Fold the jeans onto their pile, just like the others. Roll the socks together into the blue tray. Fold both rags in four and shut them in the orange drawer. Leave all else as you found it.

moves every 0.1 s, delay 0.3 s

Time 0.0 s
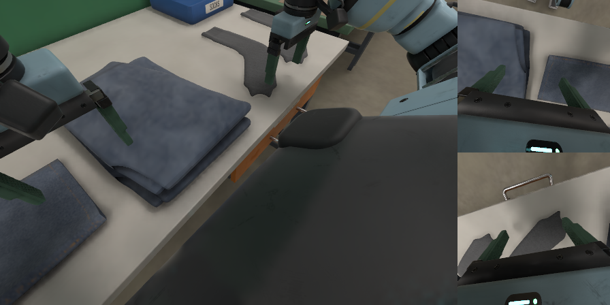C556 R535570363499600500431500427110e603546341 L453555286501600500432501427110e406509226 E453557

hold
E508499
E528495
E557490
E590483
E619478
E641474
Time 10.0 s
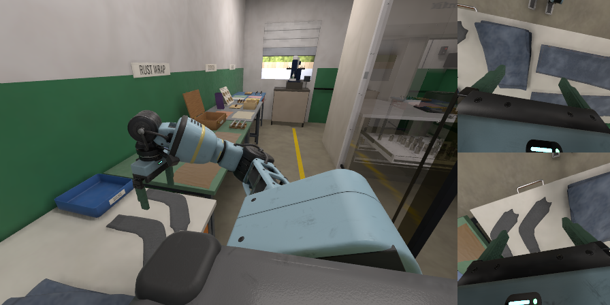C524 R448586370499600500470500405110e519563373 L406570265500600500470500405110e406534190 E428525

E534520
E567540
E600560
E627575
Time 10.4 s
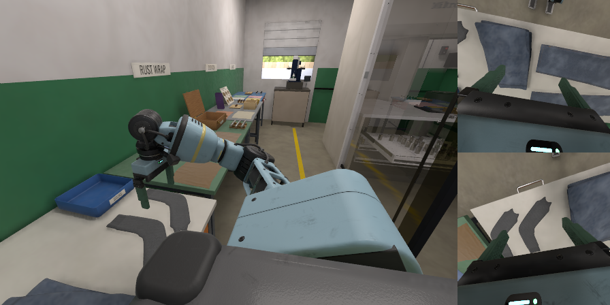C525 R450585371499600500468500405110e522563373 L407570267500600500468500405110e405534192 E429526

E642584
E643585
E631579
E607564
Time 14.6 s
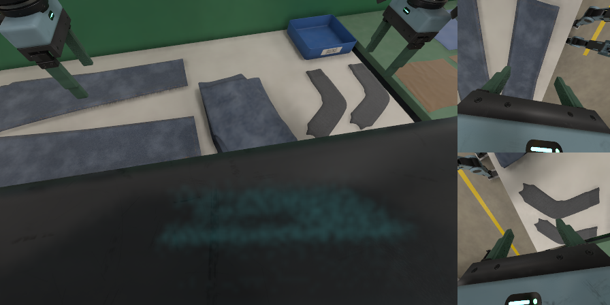C561 R596578364500600499496500600087e629549299 L423569336501600500531500405087e375527276 E490562

R499501505500518500500e498495502 L477504500500482500500
R499501504500518500496 L477505499500482500497
R499502504500517500500 L477505499500483500507
R499502505500517500500 L477505499500483500500
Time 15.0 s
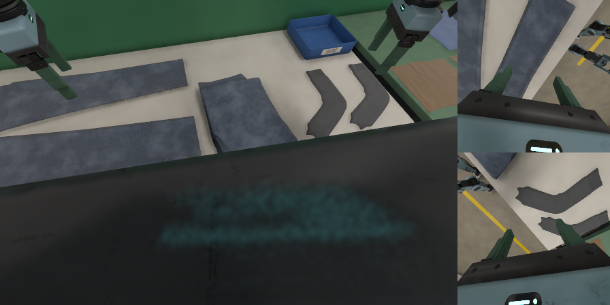C561 R596579366500600500522500598084e628547300 L413571336500600500554500416085e372528272 E490562

R499501505500517500500 L476504500500483500500
R500501505500517500497 L476505500500483501496
R499501504500517499500 L476505500500483501500
R499501504500517499500 L477505500500483500500
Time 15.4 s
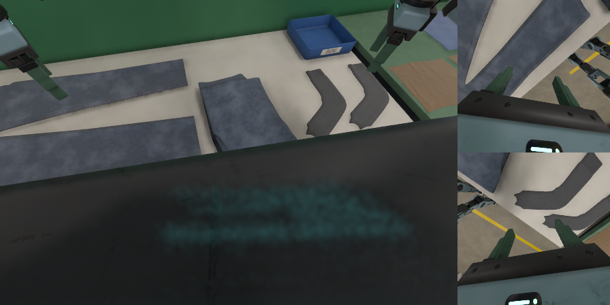C561 R595579369500600500547500588082e627548302 L403573336501600500574500433082e369530268 E490562

R499501505500517500500 L476505500500483500500
R500501505500517500496 L476505500500483500497
R499501505500517500500 L476505500500483500500
R499501505500517500500 L476505500500483501500
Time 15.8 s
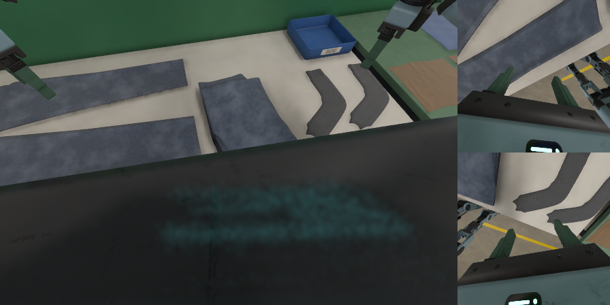C561 R595580371500600500568500574079e625549303 L393575336501600500589499454078e366531264 E490562

R499501505500517500500 L477505500500483501500
R499501505501517500497 L477506500500483500497
R499501505501517500507 L476506500501483500507
R500501505500517499500 L475506500501483501500e497499495
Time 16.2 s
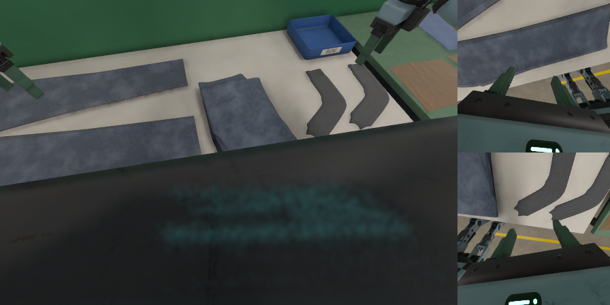C561 R594580373500600499584500554075e624549305 L383577336500600500598500478075e365533262 E490562

R500501505500517499500 L476505500500483501500
R499501505500516500500 L477505500500484500500
R499499503500510500500 L486502500500490500500
R500500501500503500503 L495501500500496500503
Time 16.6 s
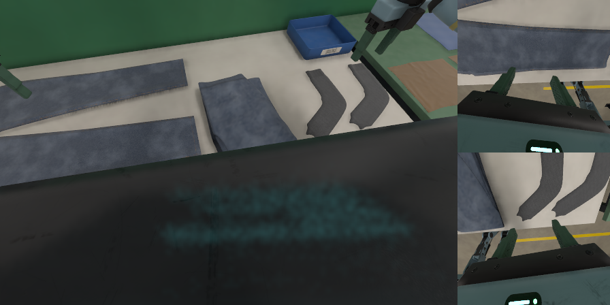C561 R594580374500600500595500531072e623549306 L372580335500600500600500504072e364533259 E490562

R500500500
R501500500500500500495 L501500500500500500495
hold
hold
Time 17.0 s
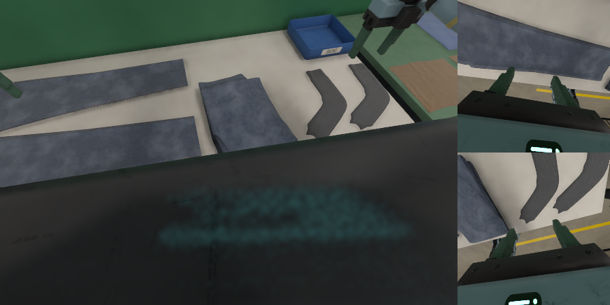C561 R594580375500600500598500519075e622549307 L368581335501600500599499516075e364533259 E490562

R499500500
hold
hold
hold
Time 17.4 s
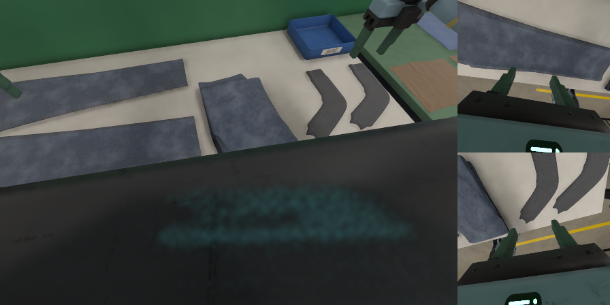C561 R594580375500600500598500519070e622549307 L368581335501600500599499516070e364533259 E490562

B500501500
B500504500
B500507501
B500510501
B500513501
B500515501
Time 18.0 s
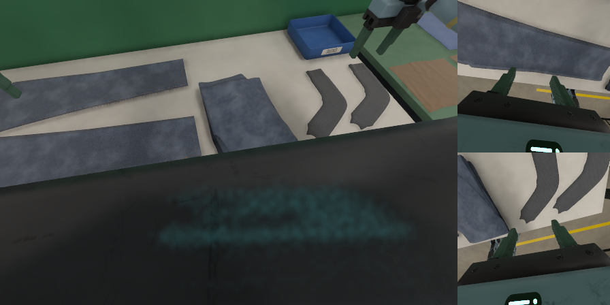C561 R594580375500600500598500519070e621549307 L368580335500600500599500516070e363533259 E490562

B500517502
B500520502
B500523502
B500525502
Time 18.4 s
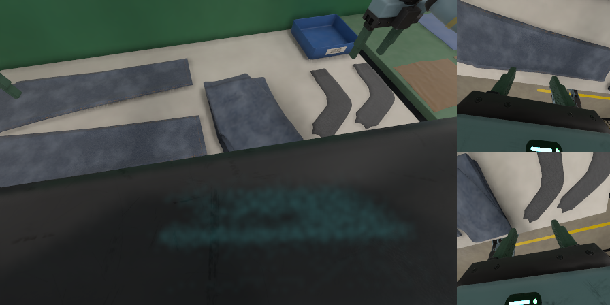C561 R594580375500600500598500519070e621549307 L368581335500600500599500516070e363533259 E490562

B500527502
B500529502
B500531502
B500533503
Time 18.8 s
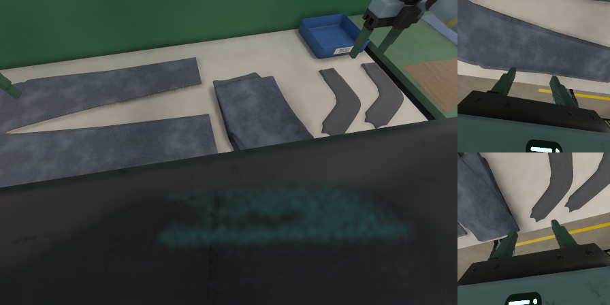C561 R594580375500600500598500519070e620549307 L368581335500600500599500516070e362533259 E490562

B500535503
B500536503
B500537503
B500538503
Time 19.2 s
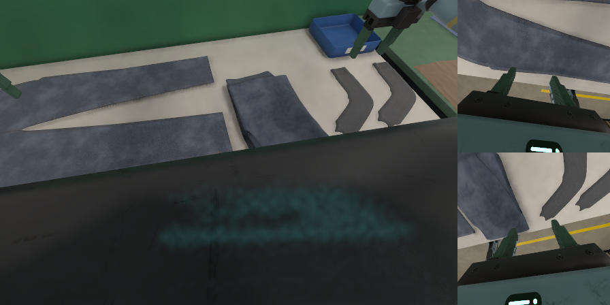C561 R594580375500600500598500519070e620549307 L368581335500600500599500516070e362533258 E490562

B500539503
B499539504
B499540504
B500541504
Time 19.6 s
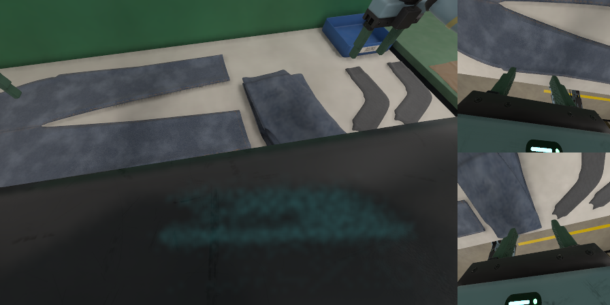C561 R594580375500600500598500519070e620549307 L368581335500600500599500516070e362533258 E490562

B500541503
B500540503
B500540503
B500539503
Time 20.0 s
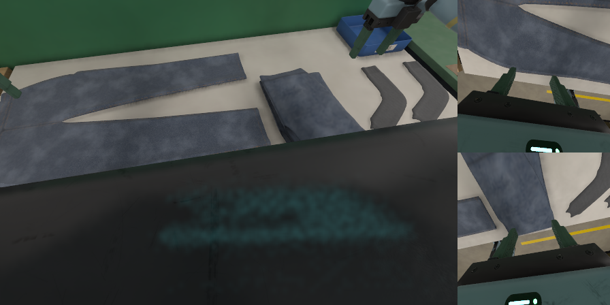C561 R594580375500600500598500519070e620549307 L368580335500600500599500516070e362533259 E490562

B500539503
B500538504
B500537504
B500535503
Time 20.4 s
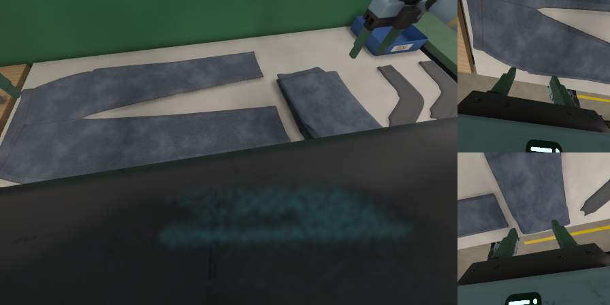C561 R594580375500600500598500519070e620549307 L368581335501600500599499516070e362533258 E490562

B500534502
B500532502
L500500500 B500530503
B500528503
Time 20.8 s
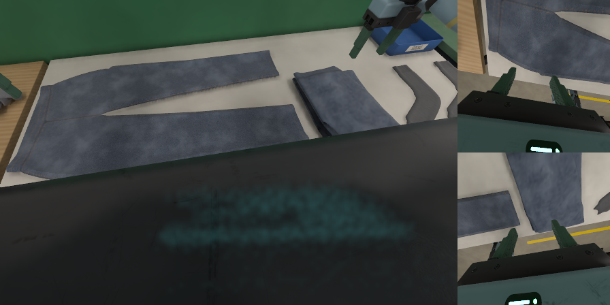C561 R594580375500600500598500519070e620549307 L368581335501600500599499516070e362533259 E490562

B500526502
B500524502
B500522502
B500520502
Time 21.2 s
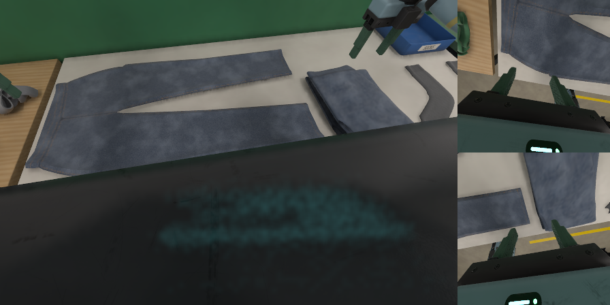C561 R594580375500600500598500519070e621549307 L368581335501600500599499516070e363533259 E490562

B500517501
B500514501
B500511501
B500508501
